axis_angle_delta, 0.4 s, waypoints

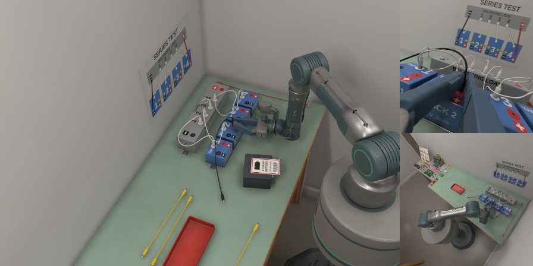R 644 -181 89, 94 35 1, 35 -94 0, 7. Camera -12 893 1447, 41 -52 -75, -83 -56 -7

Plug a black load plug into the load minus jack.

position: 0.0 0.0 0.0; rotation: -0.65 0.76 0.01 0.5; gripper: 1.8
